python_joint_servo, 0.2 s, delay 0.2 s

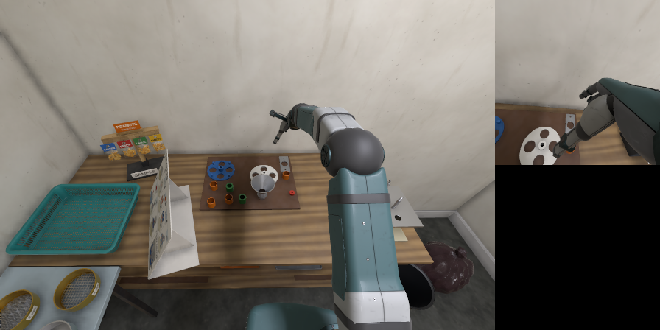R joints -12 47 71 20 34, 786 180 308, 10 36 -93, 97 -26 0, 72, tips 15 -12 123, 15 105 124, 6 44 74. Torso joints 698. Base. Camera 19 187 891, 68 12 -72, 18 -98 0
arm.servo_j([-0.202, 0.818, 1.235, 0.351, 0.593])
arm.gripper.move(0.072)
arm.move_thumb(0.015, -0.012, 0.123)
arm.move_index(0.015, 0.105, 0.124)
arm.move_middle(0.006, 0.044, 0.074)
torso.move(0.698)
base.move(0.000, 0.000, 0.000)

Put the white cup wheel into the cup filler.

arm.servo_j([-0.202, 0.813, 1.231, 0.360, 0.593])
arm.move_thumb(0.015, -0.012, 0.124)
arm.move_middle(0.006, 0.043, 0.075)
torso.move(0.653)
